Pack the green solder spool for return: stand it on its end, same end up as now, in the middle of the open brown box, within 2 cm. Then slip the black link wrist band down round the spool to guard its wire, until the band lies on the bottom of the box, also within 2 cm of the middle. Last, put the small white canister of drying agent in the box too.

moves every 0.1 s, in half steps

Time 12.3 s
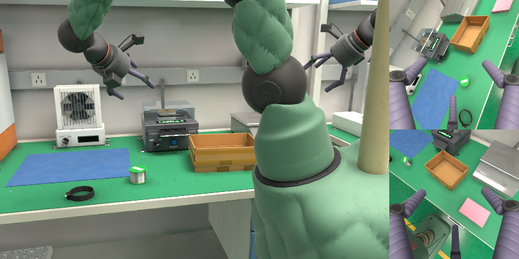C515 R594530515444566550531460587102e657440419 L461533490542554573584509446102e491444407

R502498498 L502496498500500500489
L502506502498496502500
L500522508494492502500
L499544516488484505500
L497564524480476507500
L496580530476468509500
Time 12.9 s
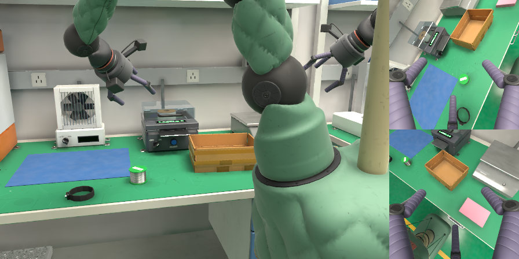C515 R594530515444566550531460587102e657440419 L461539492536558573587507451102e490444408

L496588532473464511500
L494590532473462513500
L494592532471462514500
L494592530471462514500
L494594530471462512500
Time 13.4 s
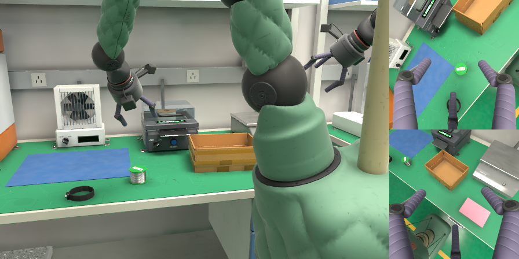C515 R594530515444566550530460587102e658440419 L460557500513574566596507473091e488447414

L494594530471460512500
L494594530471460514500
L494592530473460513500
L495592528473462513500
L495590528473462511500
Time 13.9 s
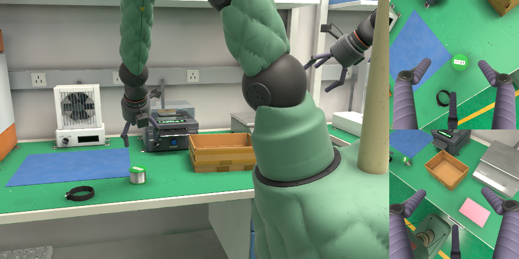C515 R594530515444566550531460587102e657440419 L458577506491585551599512497091e484454427

L495590526473462511500
L497580520475468511500
L497568514480474509500
L498544506486482507500
L500524502
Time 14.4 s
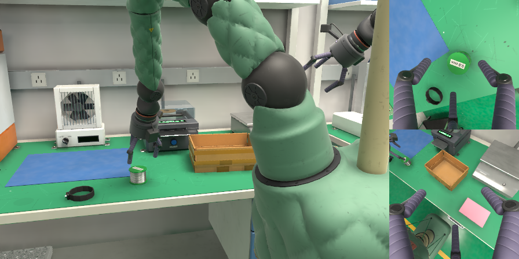C515 R594530515444566550531460587102e658440419 L457593510477591534597519515091e480463443

hold
hold
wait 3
L502496498
R502496498 L502494498
hold
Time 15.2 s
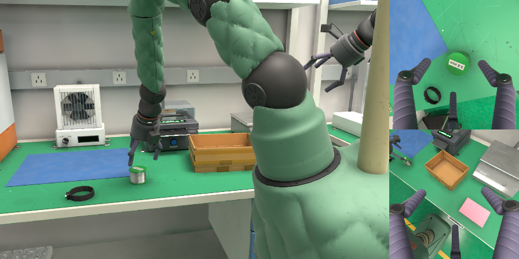C515 R594530515444566550531460587102e658440419 L457594510475591532597520516091e480464445

L502494498
hold
hold
L498514502
L494532508
L491556513
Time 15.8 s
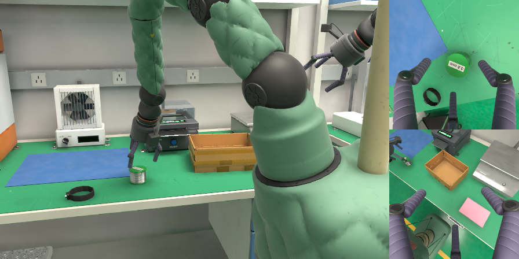C515 R594530515444566550530460587102e658440419 L457597511475591532597520516091e479466446

L489566515
L491562511
L494548506
L498528502
hold
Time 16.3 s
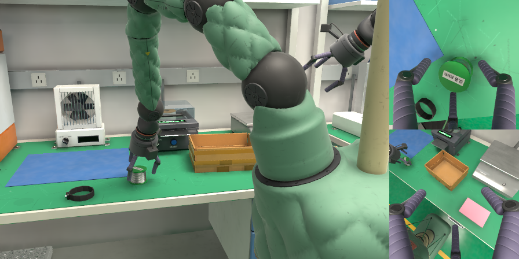C515 R594530515444566550530460587102e658440419 L455608513476591532597520516091e476475450

hold
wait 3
L502496498500500500460
L502496498500500500460
L502496498500500500460
hold
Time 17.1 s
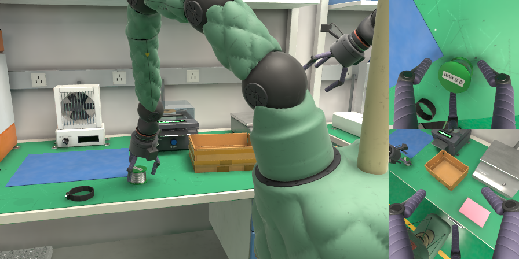C515 R594530515444566550530460587102e658440419 L455608513475591532597520516084e476476451

L502496498500500500460
L502496498500500500470
hold
hold
L502486500500502500500
L504466500502504500500
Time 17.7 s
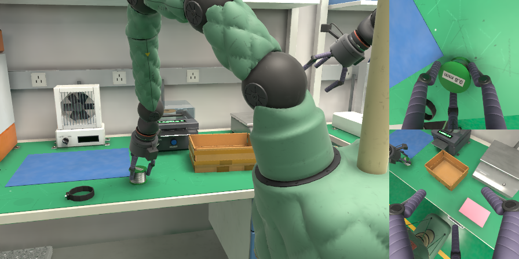C515 R594530515444566550530460587102e658440419 L455608513475592532597520516057e476476451

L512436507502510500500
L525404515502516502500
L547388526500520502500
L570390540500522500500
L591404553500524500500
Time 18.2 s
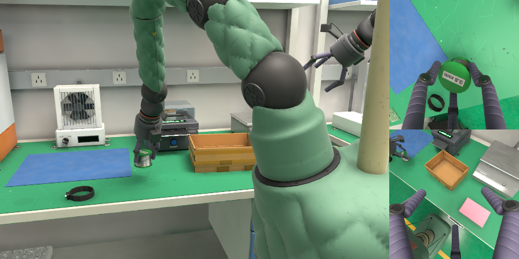C515 R594530515444566550530460587102e658440419 L461592517478591535598521507057e481463447

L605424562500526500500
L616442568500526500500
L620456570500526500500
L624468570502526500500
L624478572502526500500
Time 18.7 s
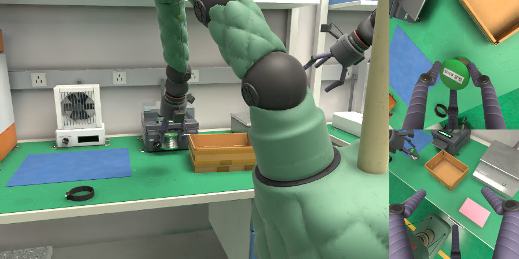C515 R594530515444566550530460587102e658440419 L483581530485591537597521489048e490457452

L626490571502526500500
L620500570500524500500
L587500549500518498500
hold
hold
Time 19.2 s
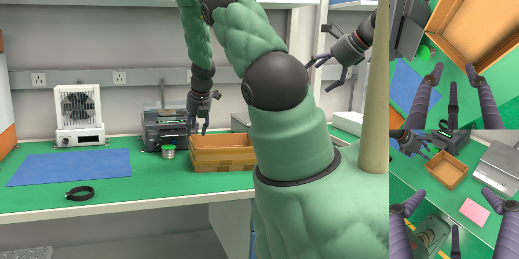C515 R595530515444566550531460587102e658440419 L503580542490592539595521476047e499458461

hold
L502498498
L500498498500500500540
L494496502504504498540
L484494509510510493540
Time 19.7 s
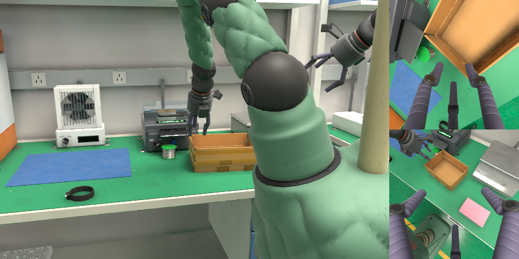C515 R595530515444566550531460587102e658440419 L503580542491591540595520475047e499458461

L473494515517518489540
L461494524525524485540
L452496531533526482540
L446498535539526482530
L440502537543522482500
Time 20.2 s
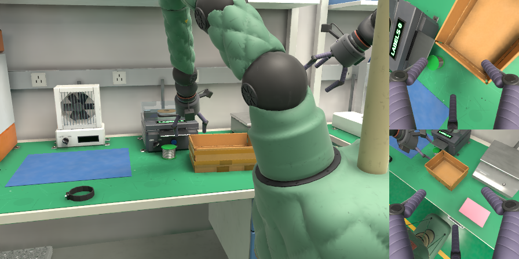C515 R595530515444566550531460587102e658440419 L496580547507584554592516464102e490461459

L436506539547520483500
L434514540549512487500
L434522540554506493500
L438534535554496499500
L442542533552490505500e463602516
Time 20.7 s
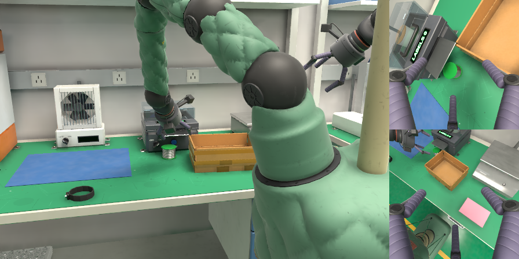C515 R594530515444566550530460587102e658440418 L484584555519561577590520462102e478475459

L451550527551484511500
L461554520549480517500
L473556511545476522500
L480554507539474526500
L486546503531476524500
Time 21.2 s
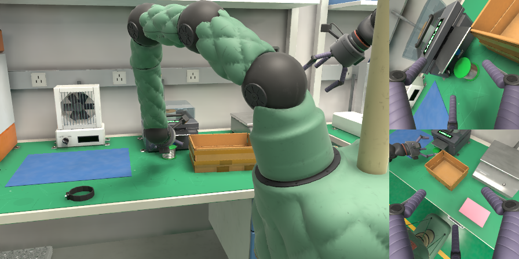C515 R594530515444566550530460587102e658440418 L476595560504534594590539482102e475496464

L494538500525480521500
L498524498517486513500
hold
hold
L500498498
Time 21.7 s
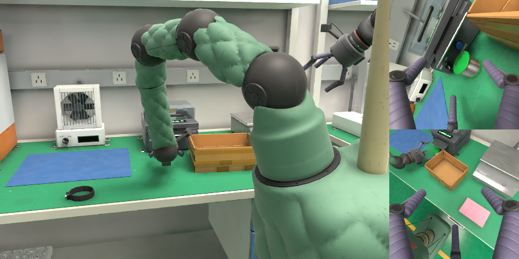C515 R594530515444566550530460587102e658440418 L475600560493522597587548495102e475506467

hold
hold
L503504512498494500500
L503510528498488500500
L504516544498484500500
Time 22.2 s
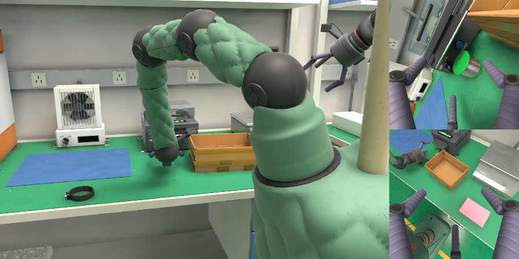C515 R594530515444566550531460587102e658440418 L475601562490523597587548497102e477507468

L501518552498480500500
L493512556498478500500
L491506557498478500500
L489500553498484500500
L488498541
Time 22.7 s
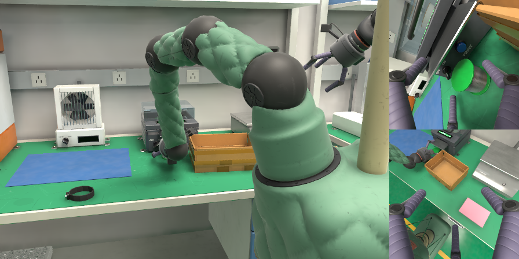C515 R594530515444566550530460587102e658440418 L474604573478524594587548508102e484511476

L483496523
L474496503
L469496490
L467496484
L465494482
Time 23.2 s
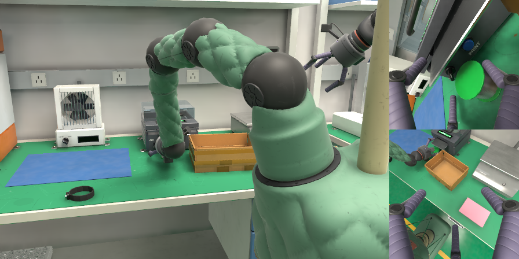C515 R595530515444566550531460587102e658440418 L469604575476525594587548510102e483512475

L465494482
L463494482
L463494482
L465494484
L469496484
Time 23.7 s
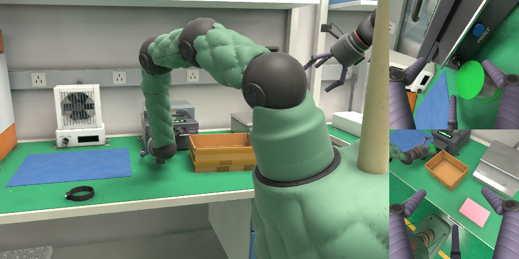C515 R594530515444566550530460587102e658440418 L462604572476525594587548509102e479512472

L487502485
L507508486502500502500
L521514485
L527514487504500502500
L522510491
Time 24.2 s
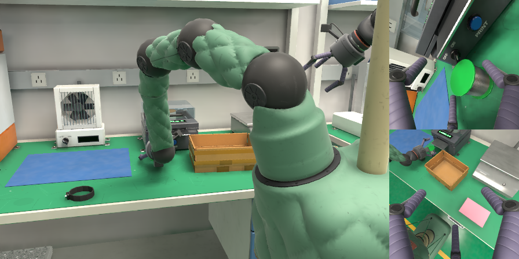C515 R594530515444566550530460587102e658440418 L462606569476523594587549510102e478514472

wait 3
L502496498
hold
L502496498500500500460
L506496496500500500460
L508496494500500500460
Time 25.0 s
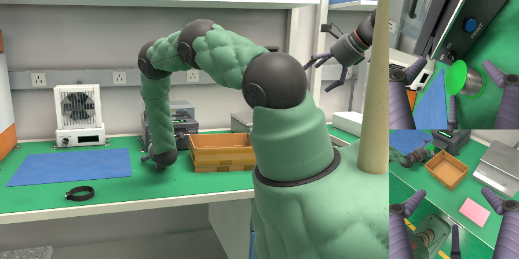C515 R594530515444566550530460587102e658440418 L464607569476523594587549510102e478515472

hold
hold
L504496498500500500460
L502492496500500500473
L501478488
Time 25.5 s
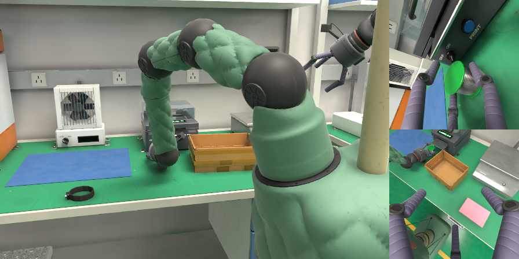C515 R594530515444566550530460587102e658440418 L465607568476523594587549510061e479514472

L503462476
L502454460496508498500
L503458450490516499500
L504472454484524497500
L504480464480530499500
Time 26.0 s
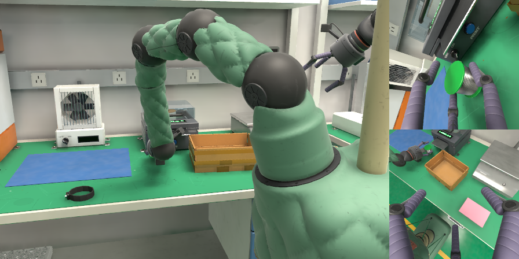C515 R594530515444566550530460587102e658440418 L465601561482528594588548502061e475505466

L505486474478534499500
L505490478476536501500
L507490478476536501500
L507492478476536503500
L505490476478536505500
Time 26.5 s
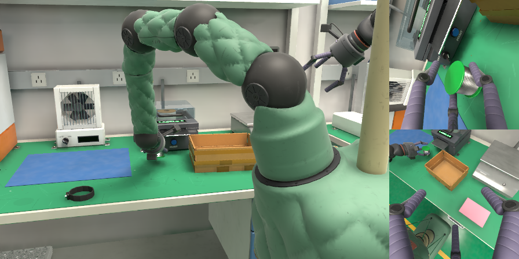C515 R594530515444566550530460587102e658440418 L467600557505542590585546474061e471497461

L505492476478536507500
L505492476478536509500
L507492476477534511500
L507492474477534511500
L507492474479534513500
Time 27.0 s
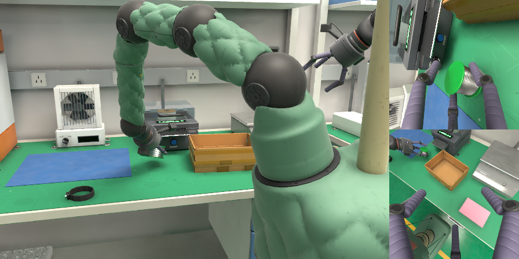C515 R594530515444566550530460587102e658440418 L468600553521555581574545450061e469492458

L507492474479534515500
L507492476479534515500
L507492476479534517500
L507492476479532519500
L509492474479532521500
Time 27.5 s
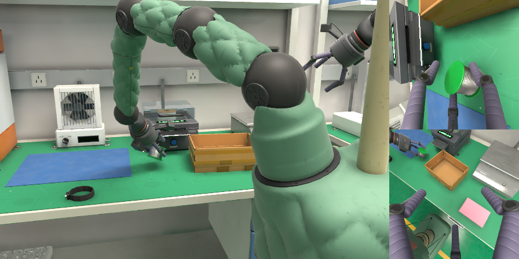C515 R594530515444566550530460587102e658440418 L469599547533570564553542427061e469488458

L509492476479530523500
L509492476477530523500
L507494476477528523500
L509494476477528525500
L507494476477526527500
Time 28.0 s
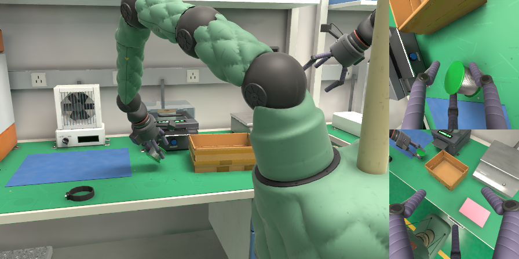C515 R594530515444566550530460587102e658440418 L470599542532583546531537412061e472483460

L507496476477524527500
L507496476478524529500
L507498476478522529500
L507500478476522529500
L505504480476520531500
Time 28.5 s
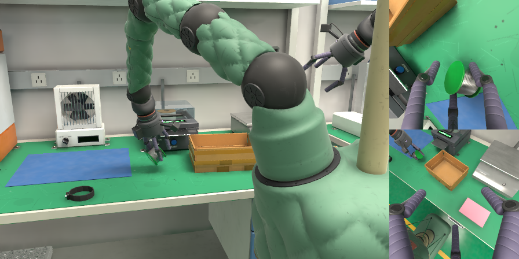C515 R594530515444566550530460587102e658440418 L471600538521594528510526404061e477480462

L503506482476518531500
L501508486476516531500
L501510488476514531500
L500510492474514533500
L500512492474512533500
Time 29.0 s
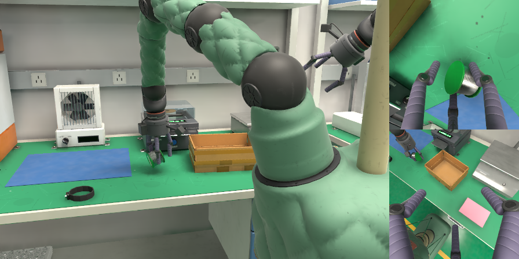C515 R594530515444566550530460587102e658440418 L471603535503599510495510401061e482480468

L500514494474512533500
L498514496474510533500
L498518496478508529500
L500520498481506523500
L500514498489502515500
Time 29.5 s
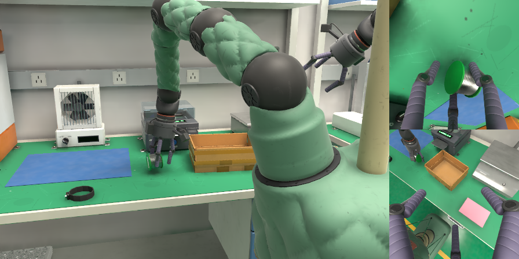C515 R594530515444566550531460587102e658440418 L471607534483598494488492401061e488486475

hold
hold
hold
hold
L502496500
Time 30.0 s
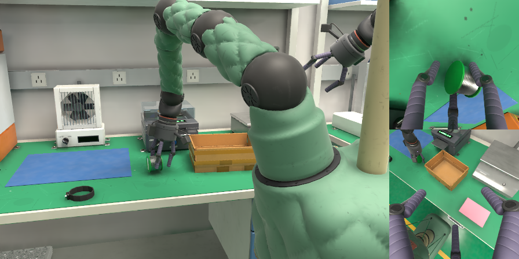C515 R594530515444566550531460587102e658440418 L471609534480598492488489401061e489487477

L502500498
L502504498
L502506498
L502506498
L502506498498500502500
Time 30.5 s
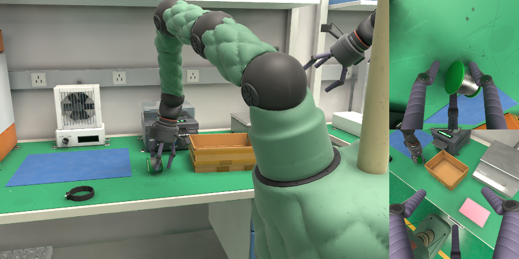C515 R594530515444566550530460587102e658440418 L471610534479597491488489401061e489488477

L502494498500500500500
hold
hold
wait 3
L500496498500500500527
hold
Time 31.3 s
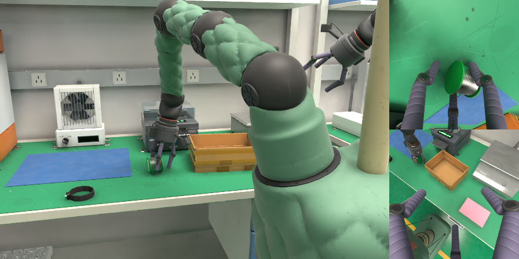C515 R594530515444566550530460587102e658440418 L471610534480598492488489401061e489488477

hold
hold
hold
hold
hold
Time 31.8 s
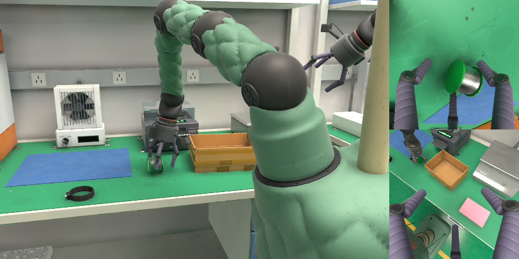C515 R594530515444566550531460587102e658440418 L471610534480598491488489401088e489488477

hold
L502488498
L502468498
L502448498500506500500
L502434500502514496500
L502438500504526492500
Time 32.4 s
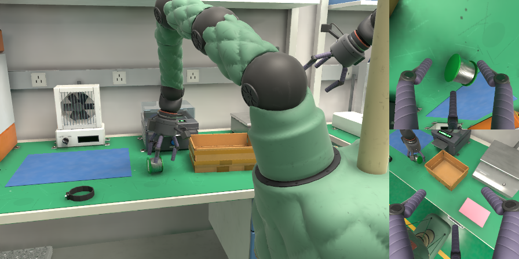C515 R594530515444566550530460587102e658440418 L471603534480598493484489402088e489484476

L500450498505536488500
L498464498507542484500
L494474496507544484500
L490480497507546484500
L488484493507546484500
